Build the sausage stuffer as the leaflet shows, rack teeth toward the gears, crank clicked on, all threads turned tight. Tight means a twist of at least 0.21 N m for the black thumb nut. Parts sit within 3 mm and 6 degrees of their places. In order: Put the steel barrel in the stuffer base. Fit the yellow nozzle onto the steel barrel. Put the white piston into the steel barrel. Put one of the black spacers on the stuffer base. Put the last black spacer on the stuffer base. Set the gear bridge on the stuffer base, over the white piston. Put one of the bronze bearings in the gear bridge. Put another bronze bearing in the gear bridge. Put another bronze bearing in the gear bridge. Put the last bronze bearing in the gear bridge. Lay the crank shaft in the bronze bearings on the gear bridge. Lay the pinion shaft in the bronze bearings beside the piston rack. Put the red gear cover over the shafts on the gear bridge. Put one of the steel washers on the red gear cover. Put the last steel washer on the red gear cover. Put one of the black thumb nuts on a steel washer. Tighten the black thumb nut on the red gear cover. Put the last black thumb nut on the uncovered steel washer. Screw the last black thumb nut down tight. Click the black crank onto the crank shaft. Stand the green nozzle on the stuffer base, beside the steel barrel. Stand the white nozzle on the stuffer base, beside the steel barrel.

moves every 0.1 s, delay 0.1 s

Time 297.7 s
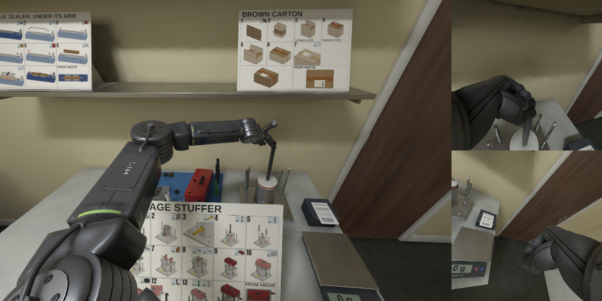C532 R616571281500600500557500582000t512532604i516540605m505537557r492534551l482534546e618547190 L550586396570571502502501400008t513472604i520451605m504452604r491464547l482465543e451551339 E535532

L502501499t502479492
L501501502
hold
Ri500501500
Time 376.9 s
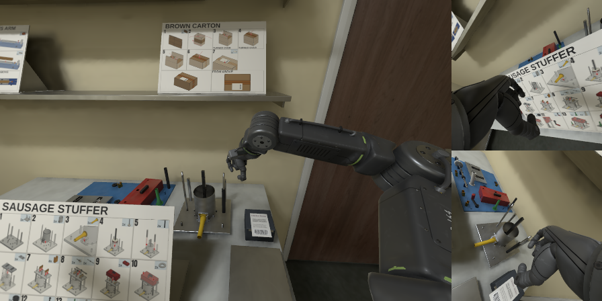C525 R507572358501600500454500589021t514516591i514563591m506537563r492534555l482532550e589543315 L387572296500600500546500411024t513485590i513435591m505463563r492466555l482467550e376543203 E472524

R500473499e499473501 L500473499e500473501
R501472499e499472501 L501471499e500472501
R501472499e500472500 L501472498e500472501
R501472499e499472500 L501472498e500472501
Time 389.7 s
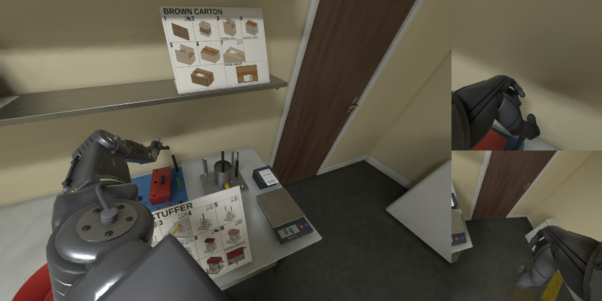C541 R621568271501600500565500576021t514516591i514563591m506537563r492534555l482532550e612536178 L411642427549553569582500442024t513486590i513435591m505463563r492466555l482467550e416570329 E541540

R500523498e500523501 L500523498e500525500
R500530498e500529500 L500530499e503531501
R500535498e501532500 L500534499e505535502
R500532498e501530500 L500530499e503532501
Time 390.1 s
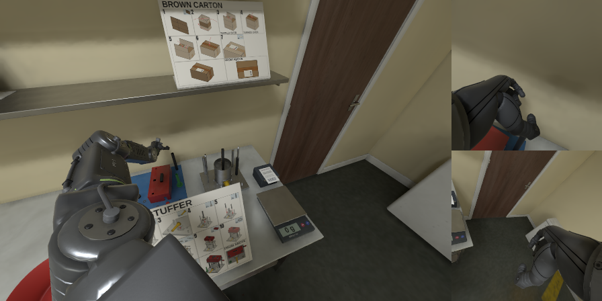C541 R621568271501600499565500576021t514516591i514563591m506537563r492534555l482532550e612537178 L411642427549553569582500442024t513486590i513435591m505463563r492466555l482467550e417571329 E541540

R500527499e500527501 L500527498e502528501
R500526498e500526501 L500526498e501527500
R500526498e500526501 L500526498e501527501
R500526498e500527501 L500525499e500527500
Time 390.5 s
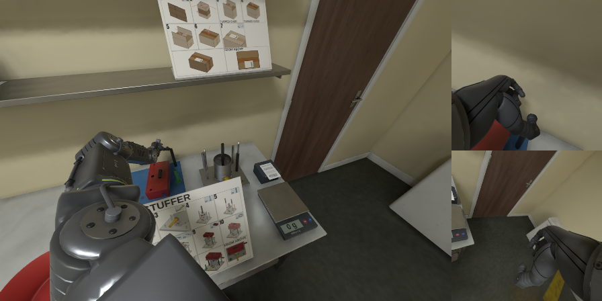C541 R620570271501600499565500576021t514516591i514563591m506537563r492534555l482532550e612537178 L411644427549553569582500442024t513486590i513435591m505463563r492466555l482467550e417571329 E541540

R500521499e500526501 L500520499e497524499
R500514499e500518502 L500513499e496516498
hold
hold
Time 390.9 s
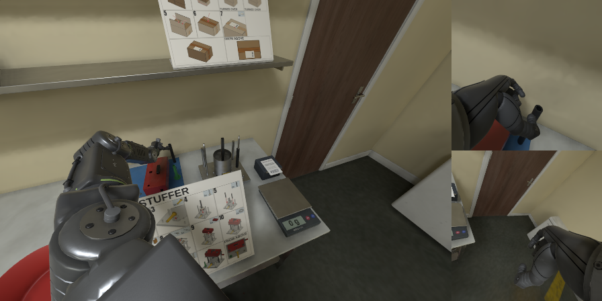C541 R621568271501600500565500576021t514516591i514563591m506537563r492534555l482532550e612537178 L411642427549553569582500442024t513486590i513435591m505463563r492466555l482467550e416571329 E541540

hold
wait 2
R500500498
hold
hold
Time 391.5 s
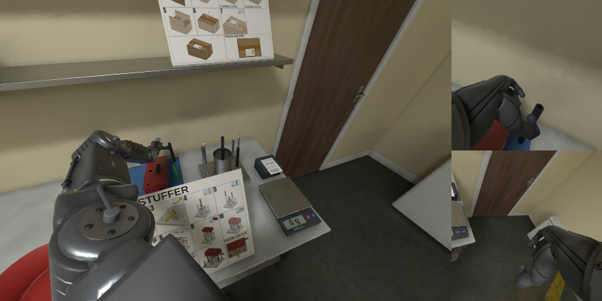C541 R620568271501600500565500576021t514516591i514563591m506537563r492534555l482532550e612536178 L411642427549553569582500442024t513486590i513435591m505463563r492466555l482467550e416570329 E541540

hold
L507505508
L513512517
L517516522
L516515521
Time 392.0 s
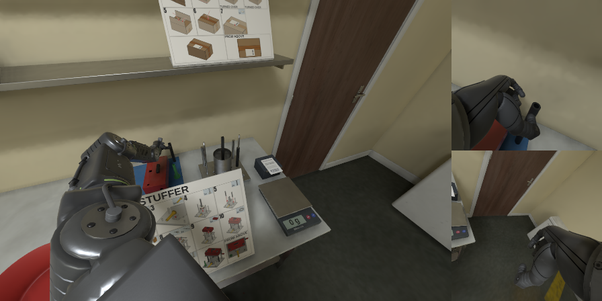C541 R621568271501600500565500576021t514516591i514563591m506537563r492534555l482532550e612536178 L414644431549553569581500442024t513486590i513435591m505463563r492466555l482467550e419573331 E541540

L510510513
L505505506
hold
hold
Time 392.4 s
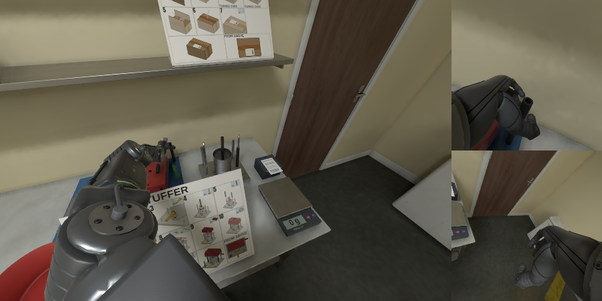C541 R620568271501600499565500576021t514516591i514563591m506537563r492534555l482532550e612536178 L417648435549553569582500442024t513486590i513435591m505463563r492466555l482467550e427581333 E541540

hold
hold
hold
hold
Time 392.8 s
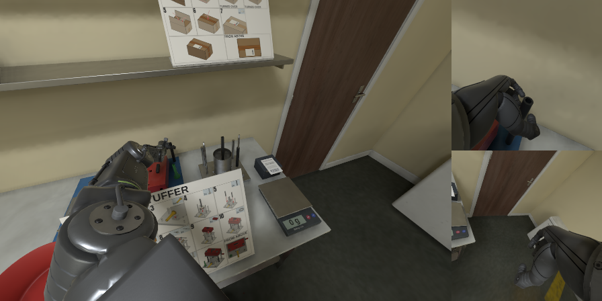C541 R620568271501600500565500576021t514516591i514563591m506537563r492534555l482532550e612536178 L417648435549553569582500442024t513486590i513435591m505463563r492466555l482467550e428582333 E541540

L501498498
hold
hold
hold
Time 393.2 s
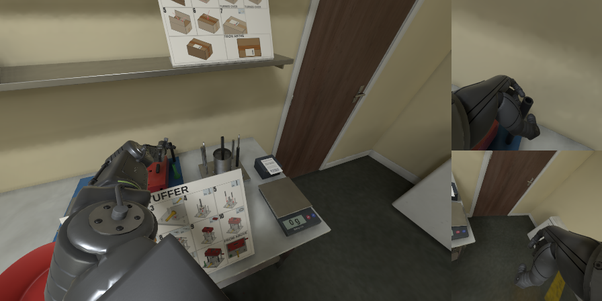C541 R620568271501600500565500576021t514516591i514563591m506537563r492534555l482532550e612536178 L417648435549553569582500442024t513486590i513435591m505463563r492466555l482467550e428582333 E541540

hold
Lt500498500i500503500
Lt501496500i501505500
hold
Li500505500
Lt500498500i500505500
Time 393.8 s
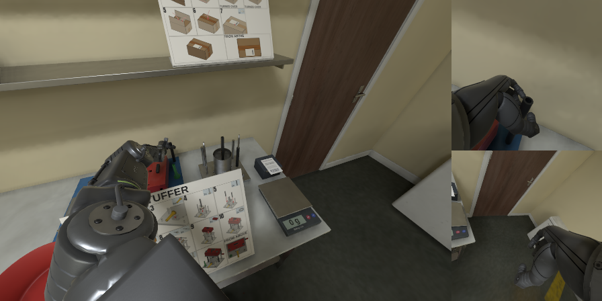C541 R620568271501600500565500576021t514516591i514563591m506537563r492534555l482532550e612536178 L417648435549553569582500442019t514483590i514439591m505463563r492466555l482467550e428582333 E541540

Li501505500
Lt500497500i501505500
Lt500497500i500505500
Lt500496500i500505500
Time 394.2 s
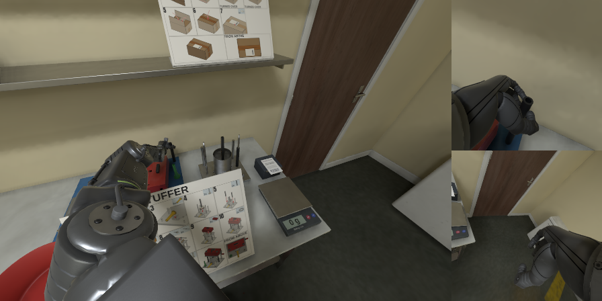C541 R620568271501600500565500576021t514516591i514563591m506537563r492534555l482532550e612536178 L417648435549553569582500442013t514480590i515445591m505463563r492466555l482467550e428582333 E541540

Lt500496500i500505500
Lt501496500i501505500
Lt500498500i500503500
Lt501493496i502508495m500500499r500500499l501500499
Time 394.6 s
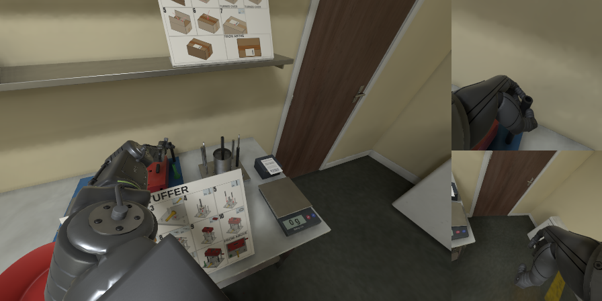C541 R620568271501600500565500576021t514516591i514563591m506537563r492534555l482532550e612536178 L417648435549553569582500442007t514476591i515450592m505464563r492466555l482467550e428582333 E541540

Lt502484491i504515489m500500497r500500497l501500498
Lt503477487i505520484
Li504518487m500500497l500500498
Lt502477486i504519487m500500498r500500498l500500498
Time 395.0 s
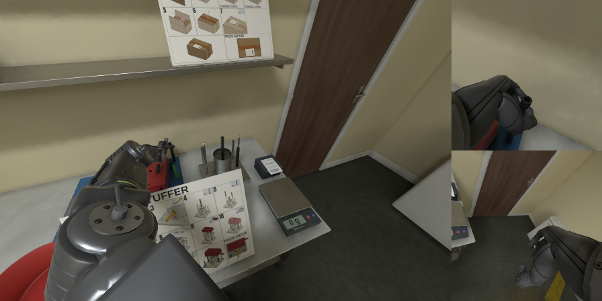C541 R620568271501600500565500576021t514516591i514563591m506537563r492534555l482532550e612536178 L417648435549553569582500442003t515474589i516454590m505463559r492466553l482467549e428582333 E541540

Li504518488m500500498r500500498
Lm500500498r500500498l501500498
Lt502477485i504518486m500500499r500500498
hold
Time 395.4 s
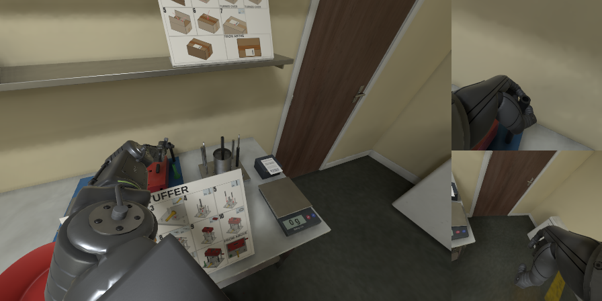C541 R620568271501600500565500576021t514516591i514563591m506537563r492534555l482532550e612536178 L417648435549553569582500442000t516471589i516457590m505462554r492466551l482467547e428582333 E541540

L500493498i504516487m500501500r500500498l500500498
L499485498t502476484i504517485
L498476498i504516485r500499498
L498471498t500486494i502507494l500499499
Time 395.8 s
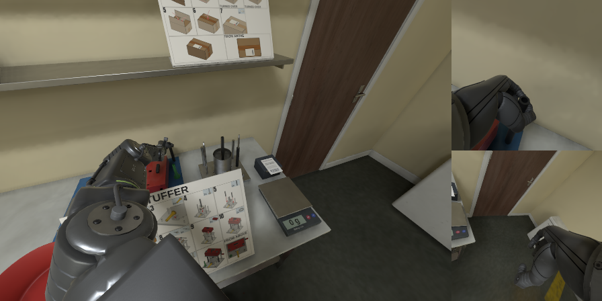C541 R620568271501600499565500576021t514516591i514563591m506537563r492534555l482532550e612536178 L417646435549553569582500442000t517467589i517462590m505461552r492467549l482467544e427580333 E541540

L499475498t499492497i501503497m500502502r500498500l500499500
L500483498t498493497i500502497m500502503r500499501l500499501
Lm500502504r500500502l500500502
Lt499492496i501504496m500502504
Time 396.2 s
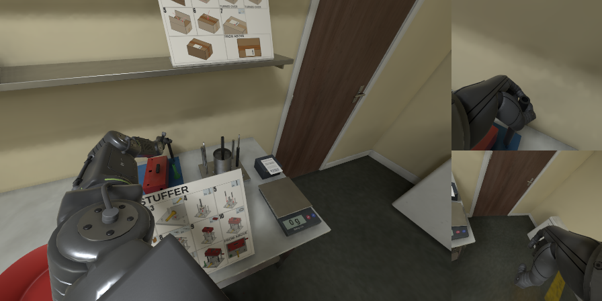C541 R620568271501600500565500576021t514516591i514563591m506537563r492534555l482532550e612536178 L416639435549553569582500443000t517466591i516461591m505461552r492465548l482466544e422572332 E541540

Lt499488493i502507494
hold
Lt499489493
Li502507494
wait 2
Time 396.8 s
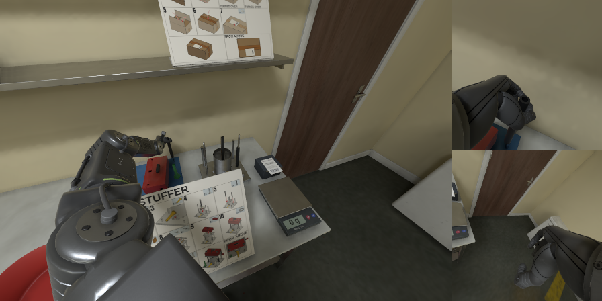C541 R620568271501600500565500576021t514516591i514563591m506537563r492534555l482532550e612536178 L417638435549553569582500442000t517467591i516460592m505462553r492465550l482466546e421572332 E541540

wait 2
R500495498e500496501 L500494498e502496501
R500487498e500488501 L500486498e502488501
R500478498e500478501 L500476498e502478501
R500471498e500471501 L500469498e501471501
R500467498e500469501 L500466498e500469501
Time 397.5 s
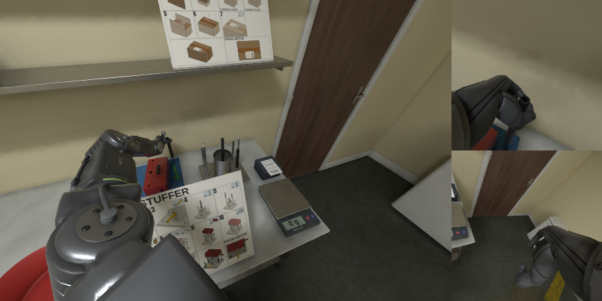C541 R620568271501600499565500576021t514516591i514563591m506537563r492534555l482532550e612537178 L417638435549553569582500442000t517467591i516460592m505462553r492465550l482466546e421572332 E541540

R500469498e500469501 L500468498e502470501
R500475498e500474501 L500475499e503477501
L500484499e502486501
Le501495501
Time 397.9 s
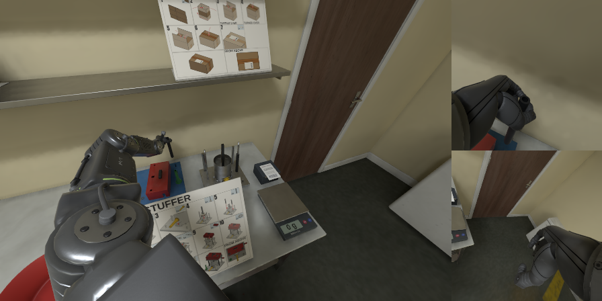C541 R620568271501600500565500576021t514516591i514563591m506537563r492534555l482532550e612537178 L417638435549553569582500442000t517467591i516460592m505462553r492465550l482466546e421571332 E541540

hold
hold
hold
B500500501
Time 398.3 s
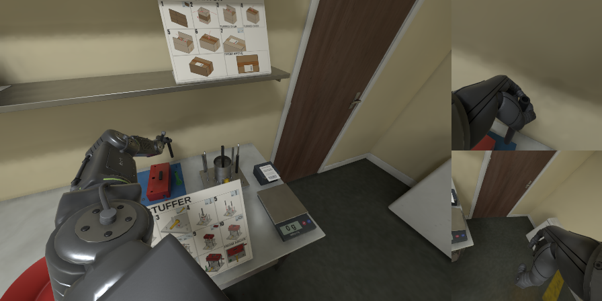C541 R620568271501600499565500576021t514516591i514563591m506537563r492534555l482532550e612537178 L416638435549553569582500442000t517467591i516460592m505462553r492465550l482466546e421572332 E541540

B503497509
B508493524
R502500499 B514489541
L503499499 B518486555
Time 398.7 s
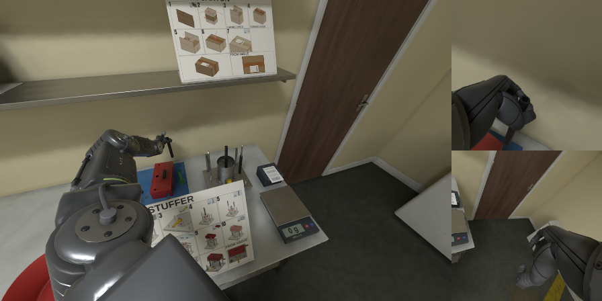C540 R621568271501600500565500576021t514516591i514563591m506537563r492534555l482532550e612537176 L417638436549553569582500442000t517467591i516460592m505462553r492465550l482466546e423572334 E541540

B521484564
B522483567
B521483564
B519485557
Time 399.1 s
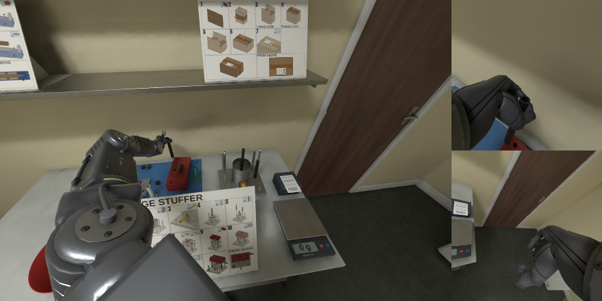C541 R621568271501600499565500576021t514516591i514563591m506537563r492534555l482532550e609536175 L416638435549553569582500442000t517467591i516460592m505462553r492465550l482466546e422572334 E541540

B515489546
B510492531
B504496513
hold
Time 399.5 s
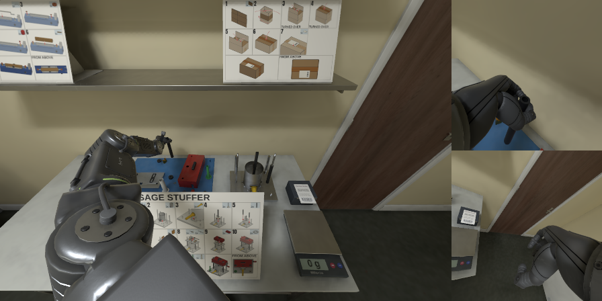C541 R620568270501600499565500576021t514516591i514563591m506537563r492534555l482532550e611536177 L416638435549553569582500442000t517467591i516460592m505462553r492465550l482466546e420571332 E540540

hold
hold
hold
hold
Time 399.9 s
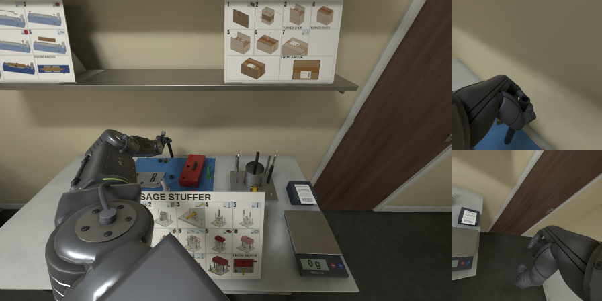C540 R621568271501600500565500576021t514516591i514563591m506537563r492534555l482532550e612537178 L417638435549553569582500442000t517467591i516460592m505462553r492465550l482466546e421571332 E541540

hold
hold
hold
hold
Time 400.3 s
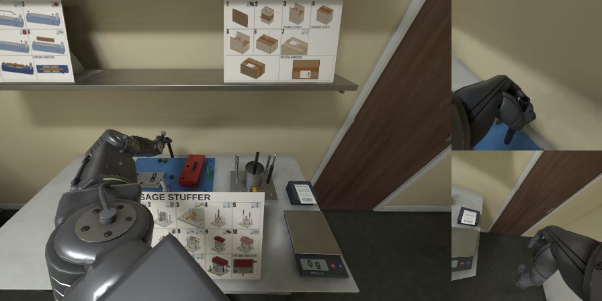C541 R620568271501600499565500576021t514516591i514563591m506537563r492534555l482532550e612536178 L416638435549553569582500442000t517467591i516460592m505462553r492465550l482466546e421572332 E541540

L504498499500501500500
L512496501500503500500
L526493503500507500500
L542488504500512500500e505491505
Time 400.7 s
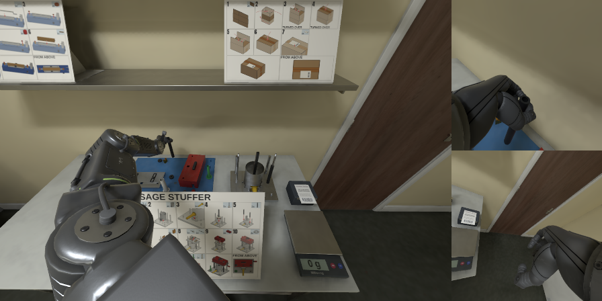C541 R621568271501600500565500576021t514516591i514563591m506537563r492534555l482532550e612536178 L419638436550553568581500441000t517467591i516460592m505462553r492465550l482466546e421571332 E541540

L562482504500518500500e507486507
L580474503500524500500e507484508
L591469499500528499500t499488492i502508493e506483506
L591466494501529499500t499487491i502509492e504484504
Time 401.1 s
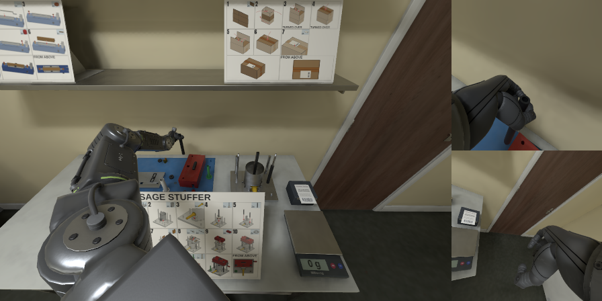C541 R621568271501600499565500576021t514516591i514563591m506537563r492534555l482532550e612536178 L439632437563553557567500426000t517467591i516460592m505462553r492465550l482466546e423568334 E541540

L583467489501528499500t500486490i503510491e503486503
L572470486501525500500t500486491e503488503
L562473484500522500500
L556474482500521500500
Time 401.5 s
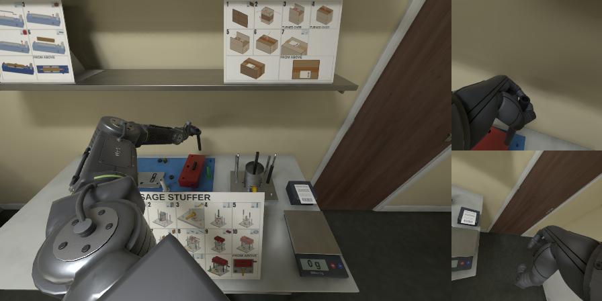C541 R620568271501600499565500576021t514516591i514563591m506537563r492534555l482532550e612537178 L465623434577553536543500410000t517466591i516460591m505462553r492465550l482466546e424563335 E541540

L556474479500521499500
L560472474500524499500i502510492e511480506
L565469467500527499500e513477507
L567467461500530500500i502509492e512475504
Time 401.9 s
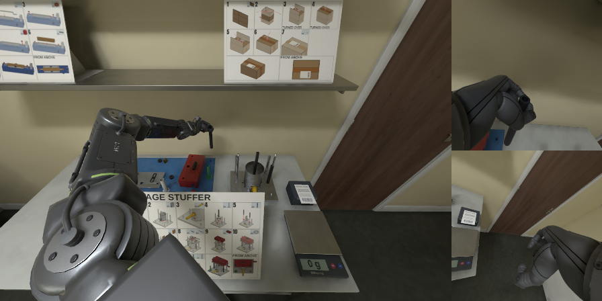C541 R620568271501600499565500576021t514516591i514563591m506537563r492534555l482532550e612536178 L484614427583553517520500402000t517466591i516460592m505462553r492465550l482466546e426558336 E541540

L566465455500531500500t499489493i502507493e511477504
L561467451499532500500e510481503
L554469450499530500500t499488493i502508493e507486502
L545473451499528500500t499487491i502509492e505490501
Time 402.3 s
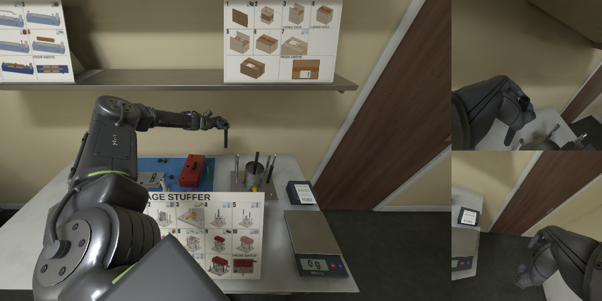C541 R620568271501600499565500576021t514516591i514563591m506537563r492534555l482532550e612536178 L505604413584552489487501401000t517466591i516460592m505462553r492465550l482466546e429551338 E541540

L535477457499524500500t499487492e503493500
L525482464499519500500e501497500
L517486474500514500500
L509491483t499488492
